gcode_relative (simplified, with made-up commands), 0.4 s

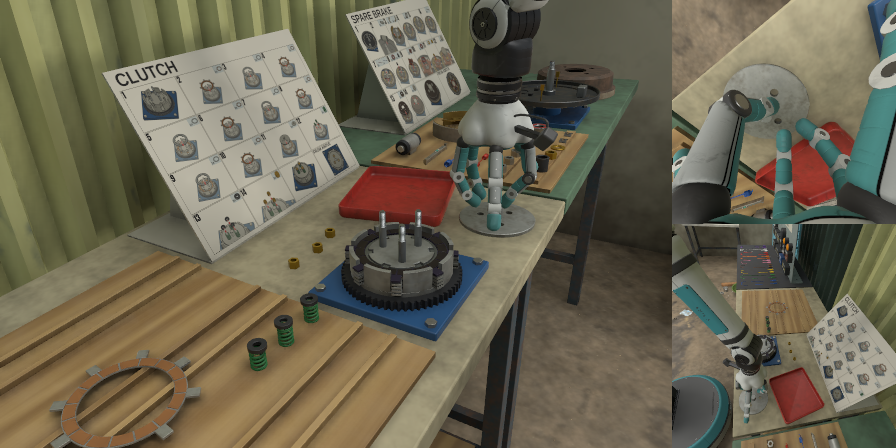R 511 -224 50, 0 0 -100, 100 -1 0, 27, tips 0 -22 147, 111 -36 130, 13 18 147, -13 17 147, -111 -36 130. Camera 332 532 398, 46 -76 -45, -87 -49 -6

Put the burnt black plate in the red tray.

G91 G1 X2.8 Y10.3 Z-1.0 A0.0 B0.0 C0.0 S27.3
